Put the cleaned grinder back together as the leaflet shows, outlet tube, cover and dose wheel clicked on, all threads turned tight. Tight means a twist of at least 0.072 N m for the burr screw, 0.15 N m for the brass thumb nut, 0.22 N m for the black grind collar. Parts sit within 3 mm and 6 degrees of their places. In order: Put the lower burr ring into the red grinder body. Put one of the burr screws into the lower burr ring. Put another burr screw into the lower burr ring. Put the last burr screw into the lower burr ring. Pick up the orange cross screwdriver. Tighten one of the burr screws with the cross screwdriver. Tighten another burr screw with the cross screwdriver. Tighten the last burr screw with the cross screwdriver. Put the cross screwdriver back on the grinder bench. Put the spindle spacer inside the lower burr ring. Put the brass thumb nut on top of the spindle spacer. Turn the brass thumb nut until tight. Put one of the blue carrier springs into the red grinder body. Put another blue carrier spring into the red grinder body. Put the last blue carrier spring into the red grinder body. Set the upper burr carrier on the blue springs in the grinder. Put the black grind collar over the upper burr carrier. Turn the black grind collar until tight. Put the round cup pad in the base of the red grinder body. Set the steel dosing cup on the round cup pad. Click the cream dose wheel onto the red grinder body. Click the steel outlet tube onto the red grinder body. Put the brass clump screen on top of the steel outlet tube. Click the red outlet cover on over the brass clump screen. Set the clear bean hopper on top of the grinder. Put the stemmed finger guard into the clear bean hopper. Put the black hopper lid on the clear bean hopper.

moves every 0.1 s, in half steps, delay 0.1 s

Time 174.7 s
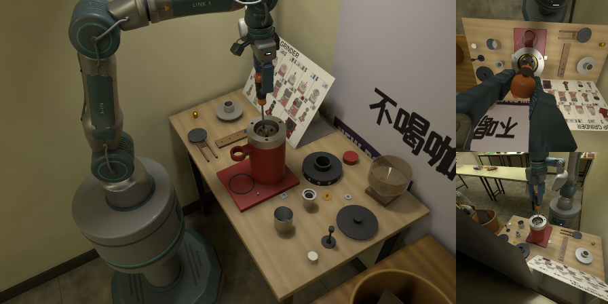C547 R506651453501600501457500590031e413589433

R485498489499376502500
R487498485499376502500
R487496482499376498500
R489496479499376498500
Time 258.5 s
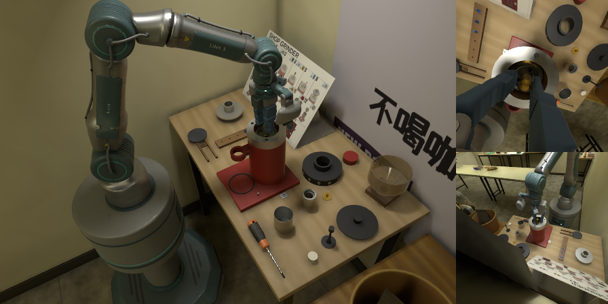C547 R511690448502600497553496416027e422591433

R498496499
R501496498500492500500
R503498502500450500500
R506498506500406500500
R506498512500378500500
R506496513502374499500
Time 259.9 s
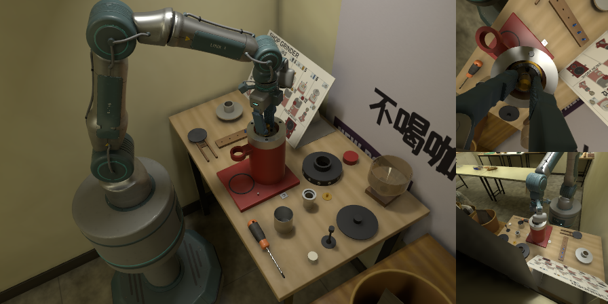C547 R511690453502600502548497588027e423591434

R484498501501372502500
R484498497500374500500
R485498494500374500500
R485498490500374500500
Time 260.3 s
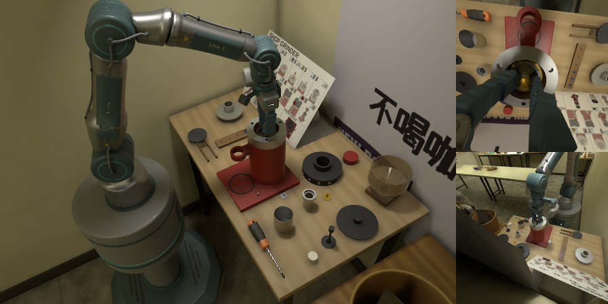C547 R507689453499600503453497588027e421591434

R489500488500372500500
R493498487500372500500
R496496486500372500500
R498498486498374501500
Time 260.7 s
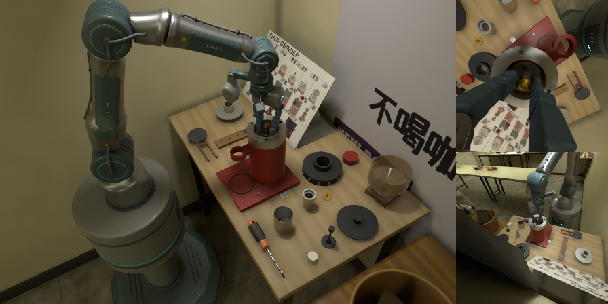C547 R506690451497600501405497530027e421590433

R501498486498374500500
R502498486500374500500
R507498488500372500500
R508498491500380500500
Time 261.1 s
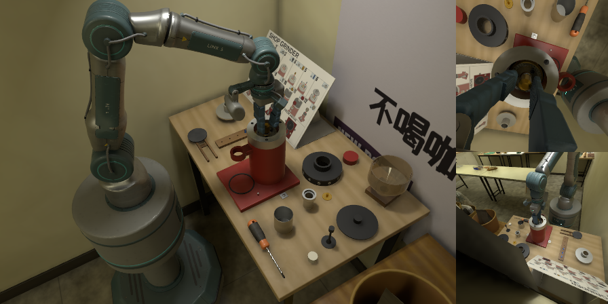C547 R506690448497600498422497437027e421591433

R506498497499422499500
R503496501499468498485
R499496503
hold
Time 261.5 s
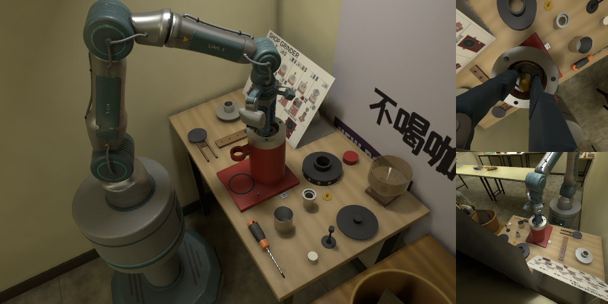C547 R508690447499600497459497409027e422591433

hold
hold
hold
R495498503502548499500
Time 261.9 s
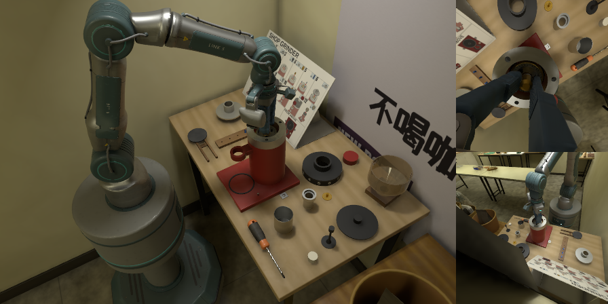C547 R508689448499600496458496409020e422591433

R490498507502598499500
R489498509500626500500
R491498511500626500500
R494498513502626501500
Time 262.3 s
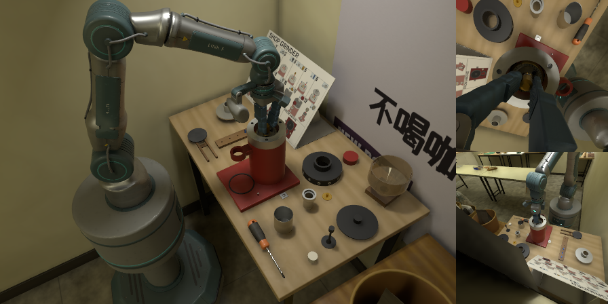C547 R507689449497600498412497452020e421591433

R495498513502628501500
R498498512502628500500
R501498512500628500490
R503498512500626500500
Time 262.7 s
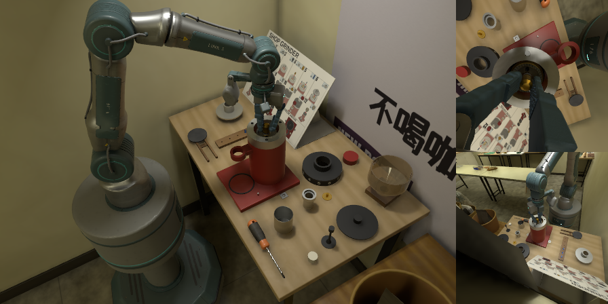C547 R507690451497600501407497537020e421591433

R506498511502626499500
R507498508502626499500
R509498504501628498500
R510498502501628498500
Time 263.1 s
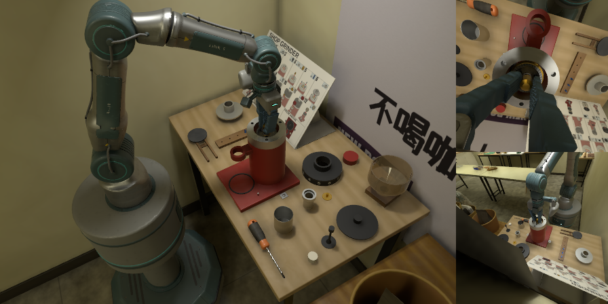C547 R508690453499600503480497598020e422591434

R510498500500628498500
R510498498500626500500
R509498496500626500500
R507498492499628498500
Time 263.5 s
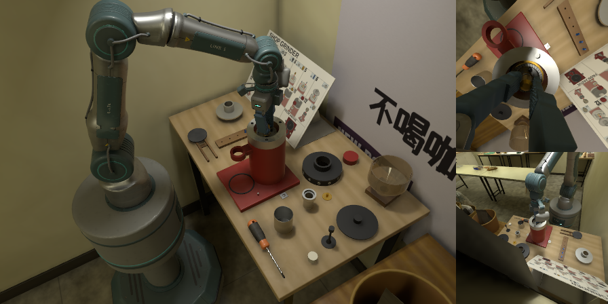C547 R511690452501600503563497578020e423591434

R505498491499628498500
R503498490498628499500
R501498489500626500500
R498498489500626500500
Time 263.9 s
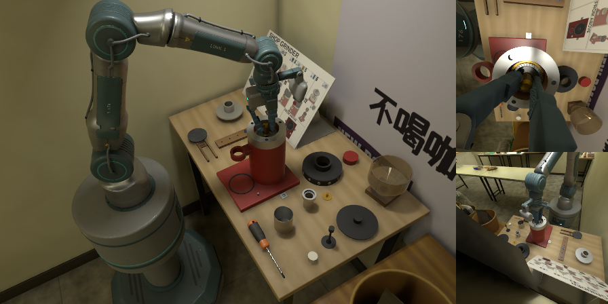C547 R512690450503600501599497511020e423591433

R496498488500628500500
R492498490498628500500
R491498491498618501500
R493498495498578501500
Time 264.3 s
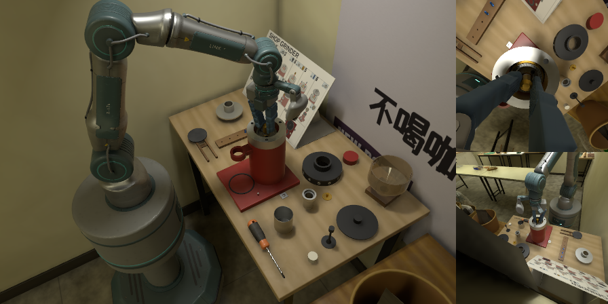C547 R511690448502600498565497424020e422591433

hold
R498498499500506500500
hold
hold
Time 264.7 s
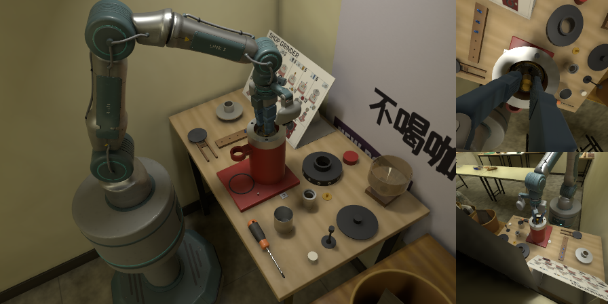C547 R510690448502600497553497415020e422591433

R498498499500498500510
R498498499500500500507
hold
R497498501
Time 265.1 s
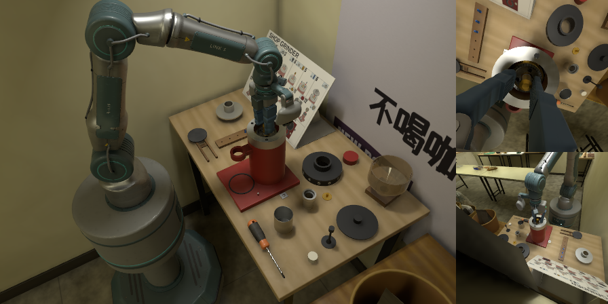C547 R511690448502600497553497415028e422591433

R497498501
R499498497
R503498499500472500500
R507496504500426500500
R508496510501388498500
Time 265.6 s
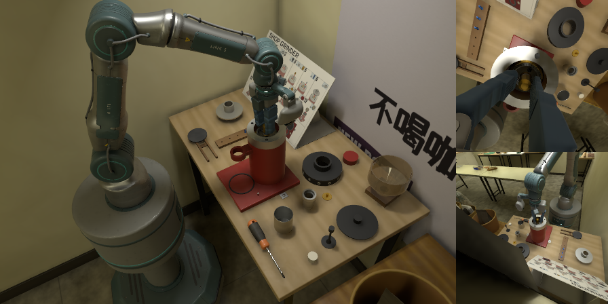C547 R511690448502600498563497423027e423591433

R504498513501374499500
R502498513499374498500
R499498515499374498500
R496498515500372500500
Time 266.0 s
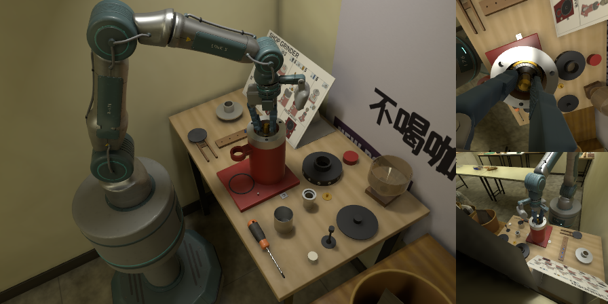C547 R512690450503600499600497497027e423591433

R493498514500372500500
R490498512500374500500
R488496509500374500500
R483496507501372501500
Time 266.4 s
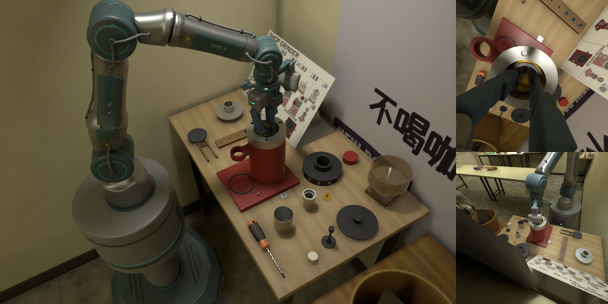C547 R511690453502600502557497582027e423591434

R483498504501372502500
R483498501500374500500
R484498499500374500500
R484498495500374500500
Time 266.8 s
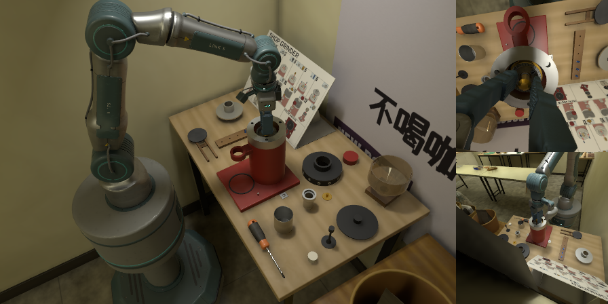C547 R508690453500600503484497599027e422591434

R486498492500372500500
R488498489500372500500
R489498488500374500500
R492498486498374501500
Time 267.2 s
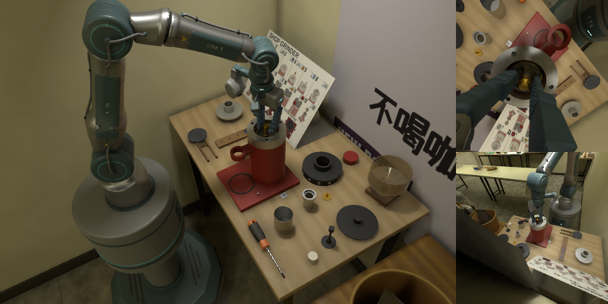C547 R506690452498600502414497550027e421591433

R495498485498372501500
R501498485500372500500
R504498486500374500500
R505498487500374500500
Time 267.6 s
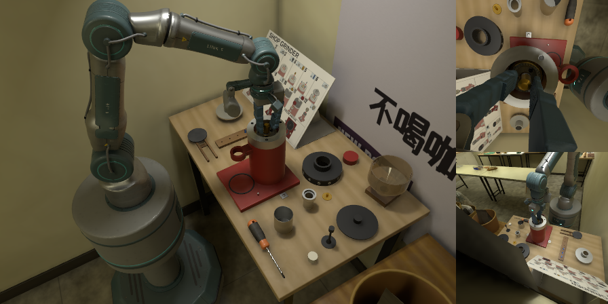C547 R506690449497600499411497455027e421591433

R507496490498372499500
R508498493498398499500
R504498499499446498500
R501498502500486500485
